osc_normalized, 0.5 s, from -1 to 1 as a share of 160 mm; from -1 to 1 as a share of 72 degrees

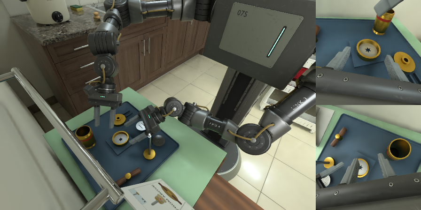R 652 -214 126, 43 36 -83, 63 -77 0, 45. L 577 -166 51, 82 -34 -46, -38 -93 0, 82. Base. Camera 767 173 590, -51 -50 -70, -73 68 4

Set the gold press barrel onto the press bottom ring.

[0.096, -0.080, -0.008, -0.004, -0.005, -0.103, -0.08, 0.000, 0.000, 0.000, 0.000, 0.000, 0.000, -0.49, 0.000, 0.000, 0.000]
